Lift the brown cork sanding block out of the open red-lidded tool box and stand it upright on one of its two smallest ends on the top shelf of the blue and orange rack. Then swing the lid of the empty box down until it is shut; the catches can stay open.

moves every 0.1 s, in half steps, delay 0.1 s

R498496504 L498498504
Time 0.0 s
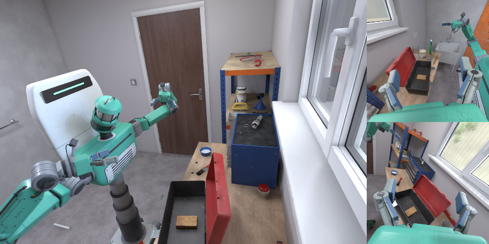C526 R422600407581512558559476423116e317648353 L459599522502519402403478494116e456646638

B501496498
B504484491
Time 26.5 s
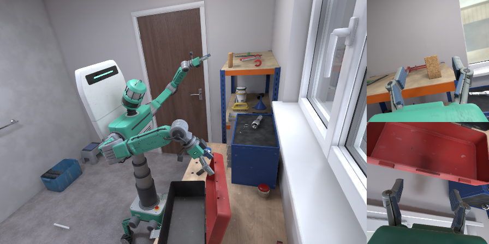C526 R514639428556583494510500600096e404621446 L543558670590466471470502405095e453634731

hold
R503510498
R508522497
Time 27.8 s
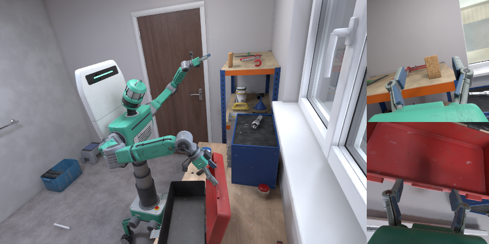C526 R518652427556583494510500600096e406625444 L543558670590466471470502405095e453634731

R497496500500498500460
R497498500500500500460
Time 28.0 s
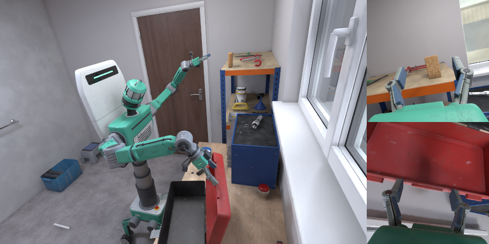C526 R518652427556583495509500600096e406625444 L543558670590466471470502405095e453634731

hold
R496498501500500500460
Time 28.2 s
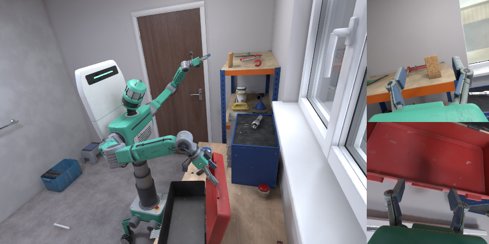C526 R518652427556583495509500600071e406625444 L543558670590466471470502405095e453634731

R498502501500500500460
R498502501500500500490 L499498498
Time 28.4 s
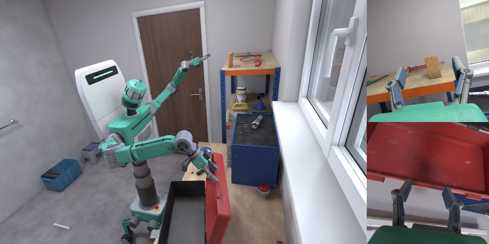C526 R518652427556583495509500600068e406625444 L543558670590466471470502405095e453634731

R498502501500500500490
R498502501500500500490
hold
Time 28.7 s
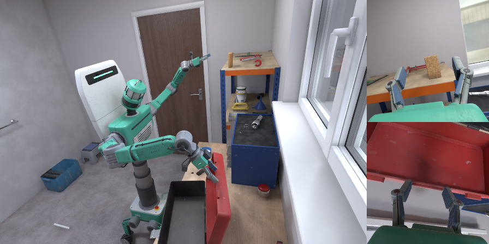C526 R518652427556583495509500600068e405625444 L543558670590466471470502405095e453634731

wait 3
R484500502499500496500
R468496503500500493500
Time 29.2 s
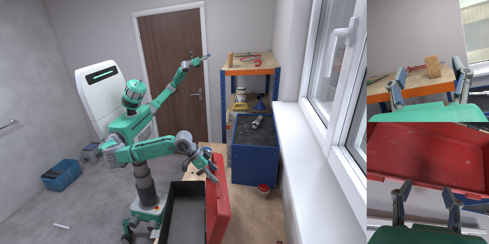C526 R518652427556583495509500600068e404625443 L543558670590466471470502405095e453634731

R447494505499500488500e439512465
R431494507499500488500e423520461
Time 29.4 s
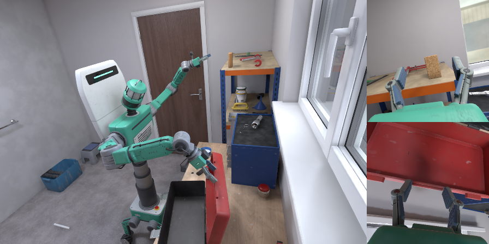C526 R514651427559580495509500600068e397626440 L543558670590466471470502405095e453634731

R421498507498500487500
R419504506500500486500
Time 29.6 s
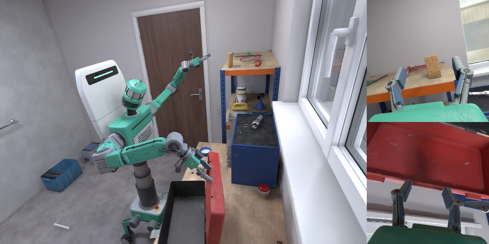C526 R507650428564577494509500600068e387629435 L543558670590466471470502405095e453634731

R417510507500500486500
R417516507500498486500
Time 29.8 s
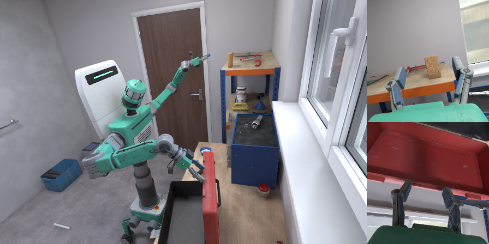C526 R499650429569572493510500600068e377632432 L543558670590466471470502405095e453634731

R420524508498498484500
R424528507498498484500
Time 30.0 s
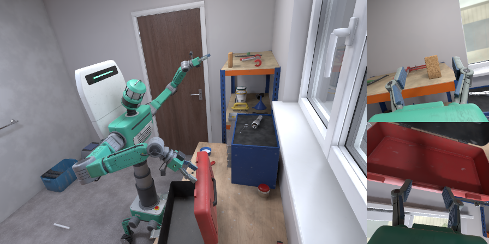C526 R491651430573568493510500600068e366637430 L543558670590466471470502405095e453634731

R426536506500498486500
R429540506500498486500
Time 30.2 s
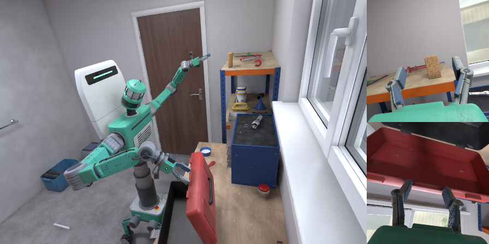C526 R483654430578563492510501600068e357643429 L543558670590466471470502405095e453634731

R431546507500498486500
R436550506500498486500
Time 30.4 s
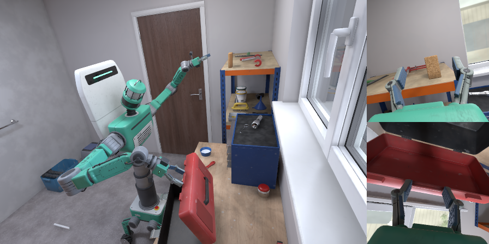C526 R476658431581558492510501600068e348651429 L543558670590466471470502405095e453634731

R440554505500498486500
R445558505500498486500
